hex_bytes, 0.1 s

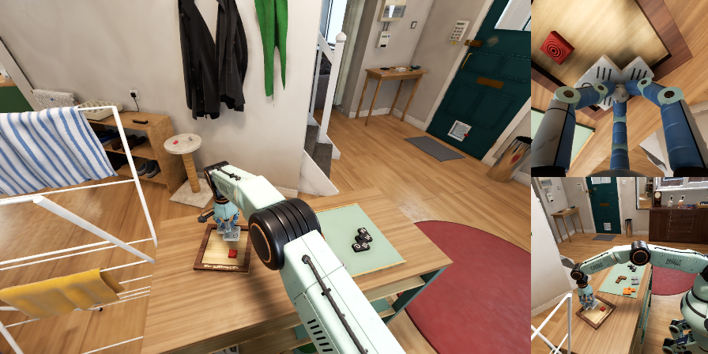R -143 656 514, 1 100 -1, -25 1 97, 15, tips 0 -14 145, 14 8 146, -13 8 145. Base. Camera 1532, 0 62 78, 100 0 0

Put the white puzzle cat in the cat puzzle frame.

7FF7FD81B800800800E66800800800800800800800800800800800800
